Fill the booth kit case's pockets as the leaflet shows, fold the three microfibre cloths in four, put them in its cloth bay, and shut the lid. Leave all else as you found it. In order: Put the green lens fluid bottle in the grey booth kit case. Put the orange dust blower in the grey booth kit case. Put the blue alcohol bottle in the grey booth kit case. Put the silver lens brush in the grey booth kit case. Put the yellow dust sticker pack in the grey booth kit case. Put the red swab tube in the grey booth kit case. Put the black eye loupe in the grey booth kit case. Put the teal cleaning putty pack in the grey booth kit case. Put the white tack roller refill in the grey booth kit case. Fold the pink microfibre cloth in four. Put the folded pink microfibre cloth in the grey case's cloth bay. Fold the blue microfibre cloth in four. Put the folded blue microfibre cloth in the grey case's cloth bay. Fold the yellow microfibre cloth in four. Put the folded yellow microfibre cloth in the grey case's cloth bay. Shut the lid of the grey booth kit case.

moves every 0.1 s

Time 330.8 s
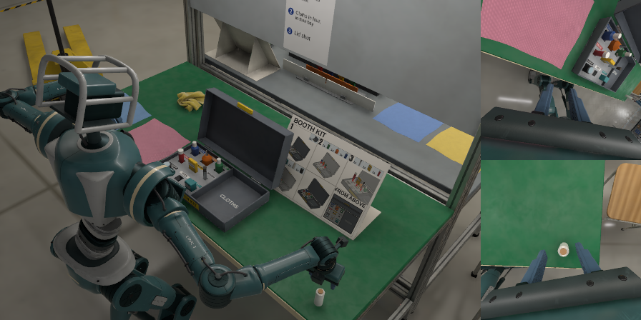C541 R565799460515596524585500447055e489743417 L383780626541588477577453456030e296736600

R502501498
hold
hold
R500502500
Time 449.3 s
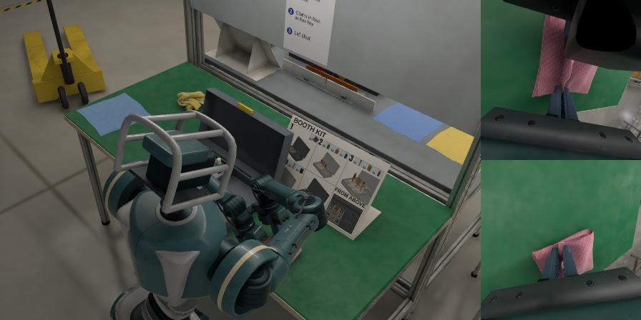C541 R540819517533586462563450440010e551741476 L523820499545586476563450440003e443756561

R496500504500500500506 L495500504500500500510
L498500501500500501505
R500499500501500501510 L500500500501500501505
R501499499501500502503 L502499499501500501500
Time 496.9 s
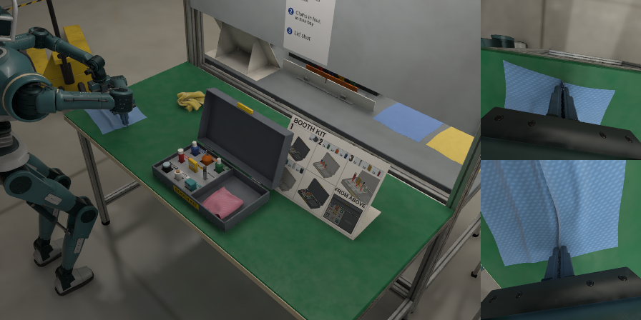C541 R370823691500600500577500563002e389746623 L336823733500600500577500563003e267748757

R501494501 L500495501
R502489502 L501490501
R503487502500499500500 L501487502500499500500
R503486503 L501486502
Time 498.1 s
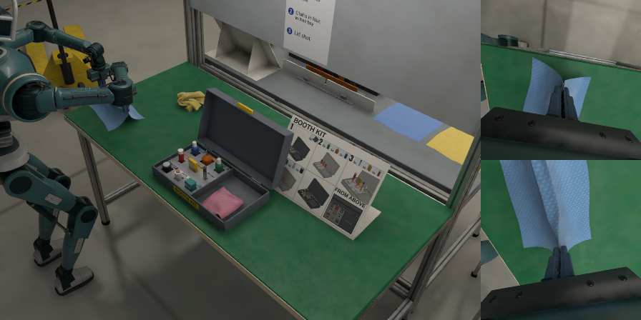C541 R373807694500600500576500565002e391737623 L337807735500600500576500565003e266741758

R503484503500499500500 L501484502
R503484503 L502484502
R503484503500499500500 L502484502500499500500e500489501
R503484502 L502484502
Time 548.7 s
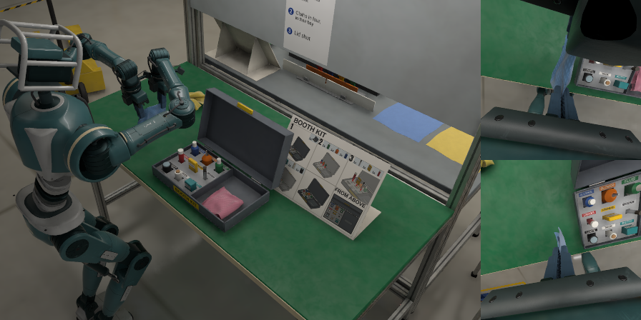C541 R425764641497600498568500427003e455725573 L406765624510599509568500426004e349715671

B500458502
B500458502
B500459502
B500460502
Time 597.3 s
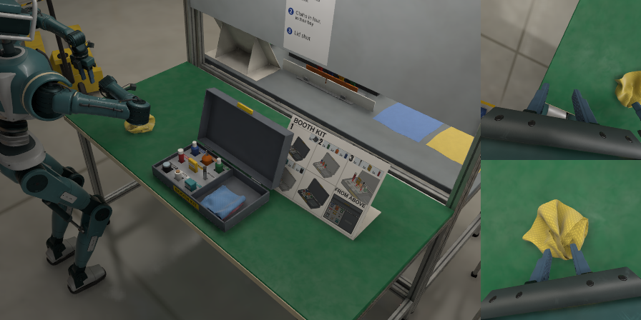C541 R379808682525594523567500426036e407748608 L325787726503600505584500446046e262728767

R522475504 L536515486498509502500
R525475504501500499500 L536515486497509501500
R524476505501500499500e502483492 L532513487497508501500
R520480504501500499500 L527511489498507501500
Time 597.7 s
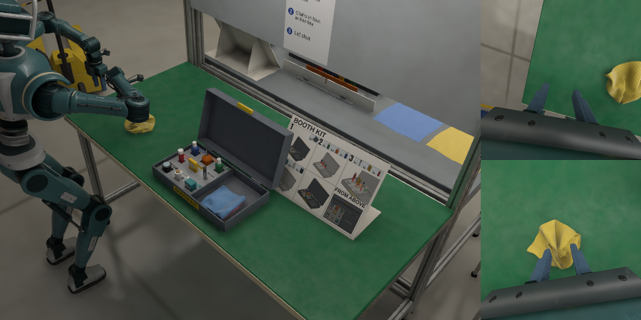C541 R389797684527593525568500426036e408742604 L341794720500600501576500435046e278732763

R514486503 L519508493499505500500
R509492501500500499500 L512506496499503500500
R504496501 L506502498
hold
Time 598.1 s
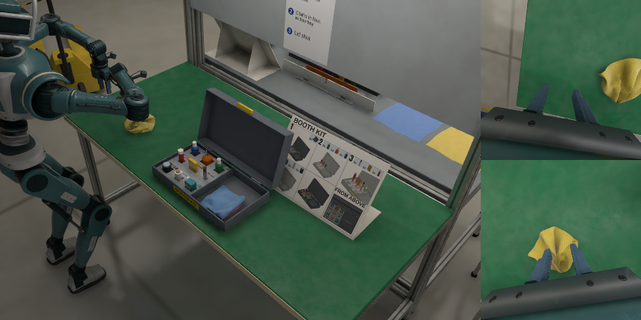C541 R393793685528593525567500426036e409739603 L345796718500600500574500432046e284733761

hold
hold
R503501499500501501500 L501501500500498500500
R506501498499502501500 L503501499500496500500
R511502496498503502500 L506503497500493500500
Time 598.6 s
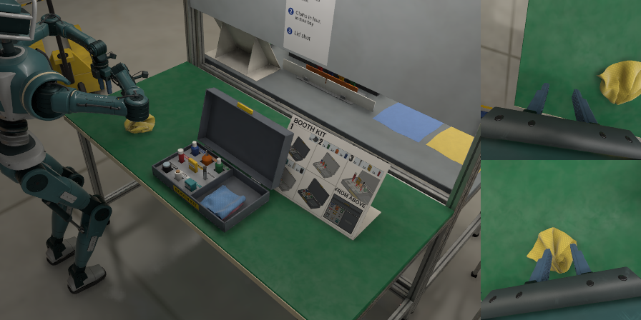C541 R394794684527593524566500425036e409739602 L346796718500600500576500435046e284734761

R516503495498504504504 L508504496501490500500
R521504493497506505500 L510505495501487500500
R523505493497507505504 L512506494500485500500
R523505493496507505500 L512506493500484500500
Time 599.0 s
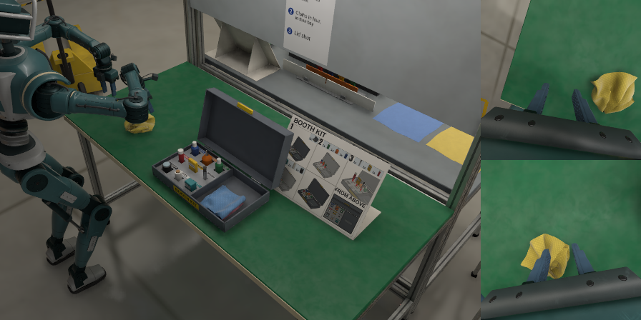C541 R403796682522596518559501420042e408739599 L351798715500600500587500451046e289735759

R524505493496507506500 L512506494500484499500
R524505492496507506500 L512506494500484499500
R524505492496507505504 L512506494500484500500
R523505493497508505500 L513506493500484500500
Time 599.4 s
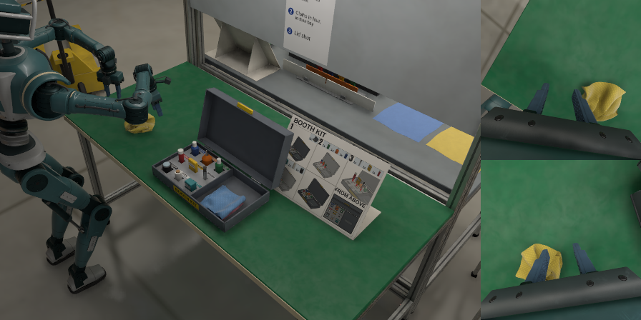C541 R413797679516598510551500414046e408739598 L356801713500600500596500473046e294737756

R521505494497508506500 L513506494500484500500
R517505495497509506500 L512506494500485500500
R514505497497509505500 L512506493500485499497
R512506498497510505500 L513507493500486499497
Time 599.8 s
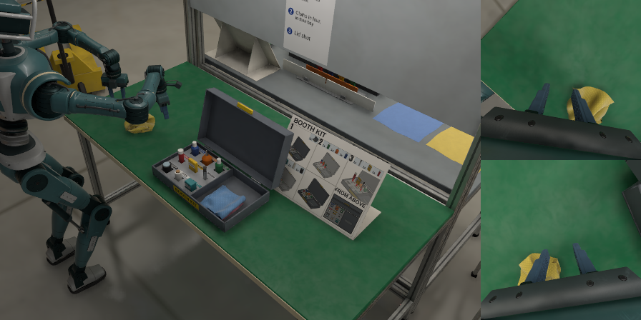C541 R420800677508600504539500408046e408740600 L361803710500600500600500495043e298739753

R510506499498510506500 L514509493500487500500
R509505499498509506500 L514509493500488500500
R508504499498508504500 L514509492500488500500
R505503500499505503500 L514509492500488499500
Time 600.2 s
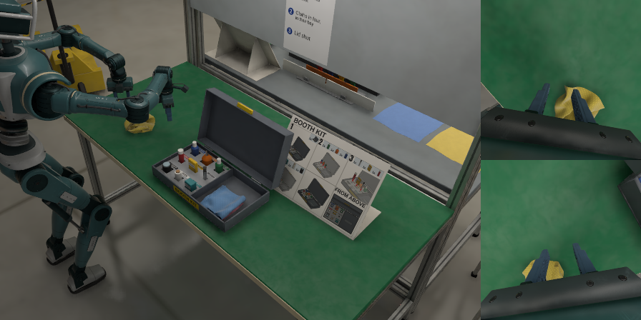C541 R424802676502600501528500404046e408741602 L366807707500600500599500511043e304741748

R503502500499503502500 L514510492500488499500
L512509493501489500500
R500500500500501500500 L510507494500491500500
R500500500 L508505496500494500500
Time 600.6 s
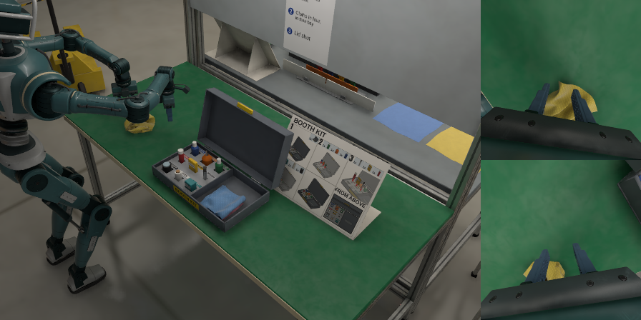C541 R424802676500600500525500403046e408742603 L372811704500600500596500528043e308744744

L505503498500496500500
hold
hold
L500500500
hold
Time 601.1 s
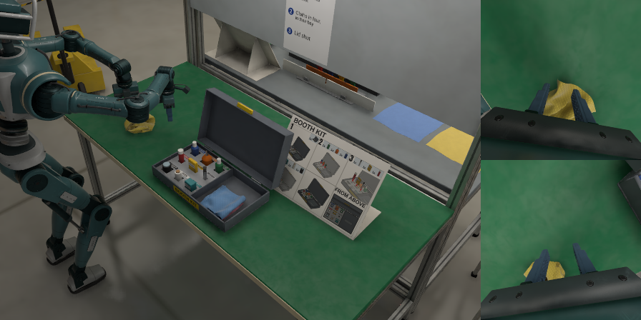C541 R424802676500600500525500403046e408742603 L373811704500600500595500530043e309744743

L501501499
L501507499
L502514498
L502518498
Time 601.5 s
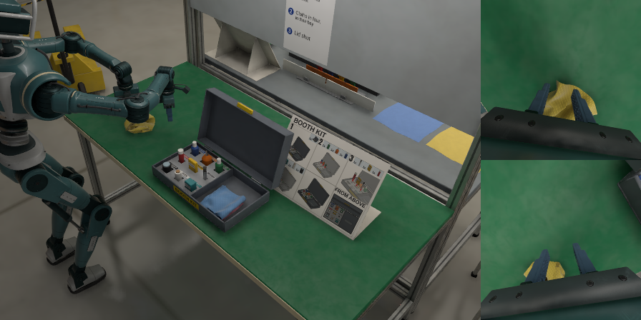C541 R424802676500600500525500403046e408742603 L373815703500600500595500530043e310746742

L502517497
L501514498
L501510500
L500508500
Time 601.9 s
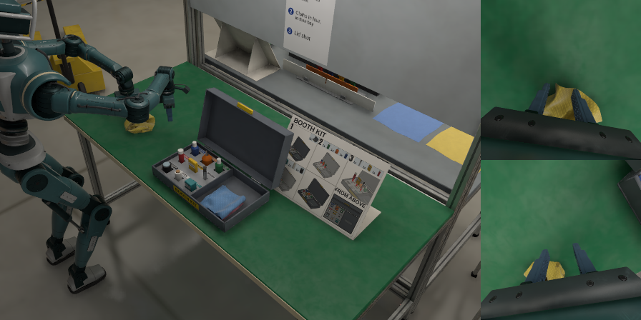C541 R424802676500600500525500403046e408742603 L374820703500600500595500530043e310749740

L500507500
L500505500
hold
hold
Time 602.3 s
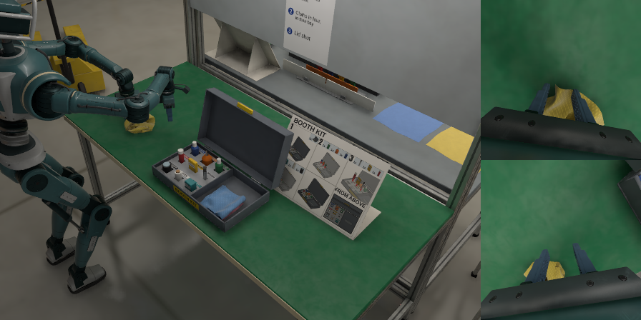C541 R424802676500600500525500403046e408742603 L374822703500600500595500530043e310750740

L500499500500500499494
hold
L500500500500500500500
hold
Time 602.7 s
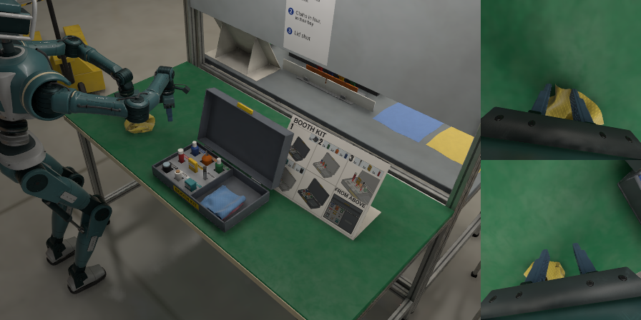C541 R424802676500600500525500403046e408742603 L374822703500600500595500530037e310750740

hold
hold
L500500500500500500495
hold
hold
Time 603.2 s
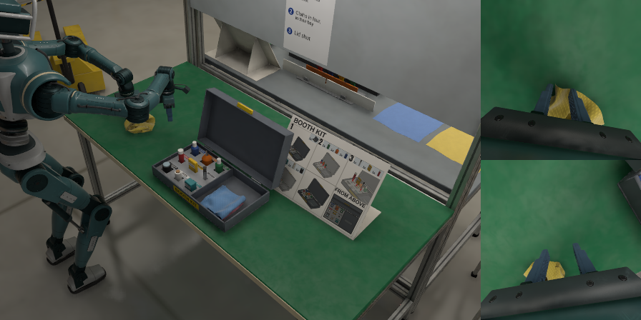C541 R424802676500600500525500403046e408742603 L374822702500600500595500530032e310750740

hold
L500500500500500500495
hold
hold
hold
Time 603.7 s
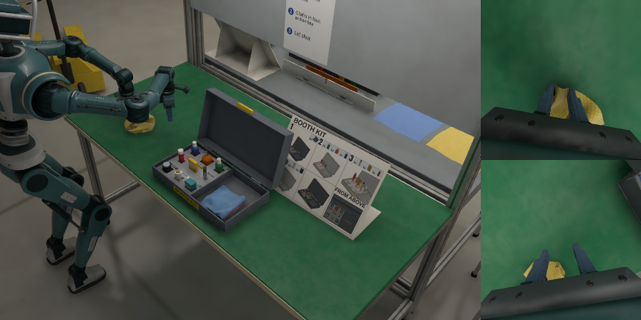C541 R424802676500600500525500403046e408742603 L374822702500600500595500530027e310750740

L500500500500500500495
hold
hold
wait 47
L500500500500500500495
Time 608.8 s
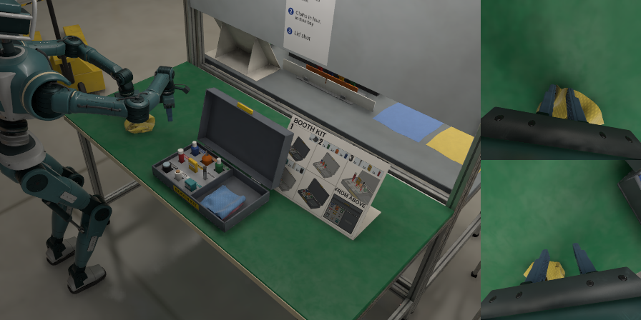C541 R424802676500600500525500403046e408742603 L374822702500600500595500530020e310750740

hold
L500500500500500500497
hold
hold
hold
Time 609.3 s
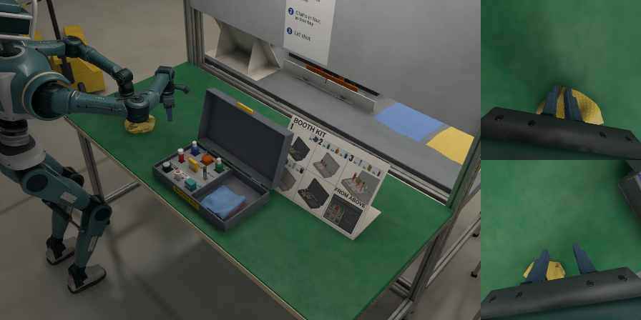C541 R424802676500600500525500403046e408742603 L374822702500600500595500530014e310750740

L500500500500500500497
L500500500500500500497
hold
hold
L500500500500500500497
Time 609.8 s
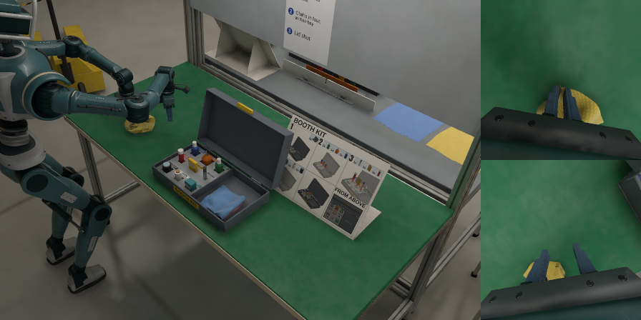C541 R424802676500600500525500403046e408742603 L374822702500600500595500530011e310750740

hold
hold
hold
L500500500500500500497
hold
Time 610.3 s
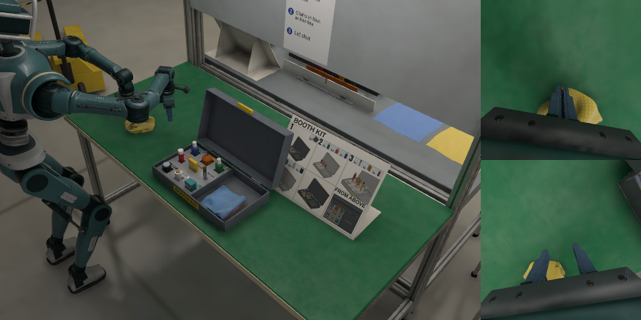C541 R424802676500600500525500403046e408742603 L374822702500600500595500530002e310750740

hold
hold
hold
L500500500500500500505
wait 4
L499499501
L498497502500501500500
L497495504500503500500
